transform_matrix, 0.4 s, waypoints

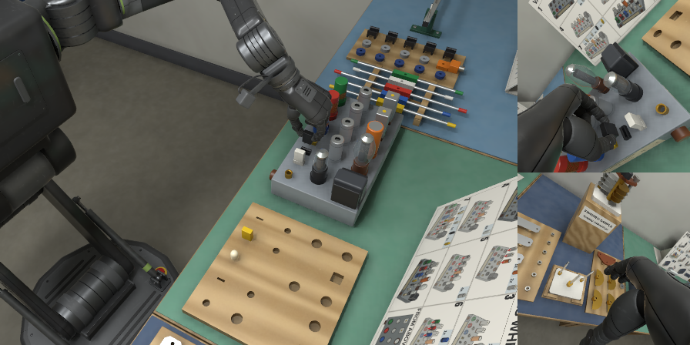R 443 -352 248, 0 0 -100, 98 -19 0, 96, tips 15 -12 123, 21 106 124, 4 106 125, -13 107 122, -28 104 102. L 481 379 98, -2 17 -98, -100 -8 1, 7, tips 15 -30 124, 15 -60 125, 6 -45 62, -11 -43 56, -22 -42 51. Base. Camera 773 -259 807, -35 54 -77, 84 54 -1
right matrix: 0.195 0.981 0.001 0.443 0.981 -0.195 0.003 -0.352 0.003 0.000 -1.000 0.248; gripper: 0.096; thumb: 0.015 -0.012 0.123; index: 0.021 0.106 0.124; middle: 0.004 0.106 0.125; ring: -0.013 0.107 0.122; little: -0.028 0.104 0.102
left matrix: 0.078 -0.997 -0.024 0.481 -0.982 -0.081 0.174 0.379 -0.175 0.010 -0.985 0.098; gripper: 0.007; thumb: 0.015 -0.030 0.124; index: 0.015 -0.060 0.125; middle: 0.006 -0.045 0.062; ring: -0.011 -0.043 0.056; little: -0.022 -0.042 0.051
base: 0.000 0.000 0.000

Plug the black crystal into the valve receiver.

right matrix: 0.195 0.981 0.000 0.443 0.981 -0.195 0.002 -0.352 0.002 0.000 -1.000 0.248
left matrix: 0.078 -0.997 -0.023 0.482 -0.981 -0.081 0.175 0.379 -0.176 0.009 -0.984 0.088; gripper: 0.000; thumb: 0.017 -0.051 0.117; index: 0.018 -0.040 0.117; ring: -0.011 -0.043 0.055; little: -0.021 -0.041 0.051
